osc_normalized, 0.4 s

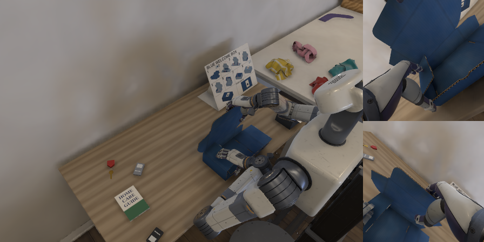R 459 -72 280, 13 1 -99, 98 12 14, 55, tips 15 12 124, 21 82 126, 4 82 125, -12 82 122, -27 84 109. L 363 45 97, 32 14 -94, -95 9 -31, 96, tips 15 12 123, 21 -98 126, 4 -107 125, -13 -107 122, -28 -104 102. Base. Camera -38 720 1169, 52 -47 -72, -66 -75 1

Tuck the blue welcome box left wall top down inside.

[0.000, 0.000, 0.000, 0.000, 0.000, 0.000, -0.15, 0.000, 0.000, 0.000, 0.000, 0.000, 0.000, 0.000, 0.000, 0.000, 0.000, 0.000, 0.000, 0.000, 0.000, 0.000, 0.012, 0.001, -0.009, 0.010, -0.034, 0.001, -0.72, 0.000, -0.064, 0.010, -0.001, 0.005, -0.006, 0.000, 0.080, 0.006, 0.000, 0.076, 0.000, 0.005, 0.055, 0.030, 0.000, 0.000, 0.000]
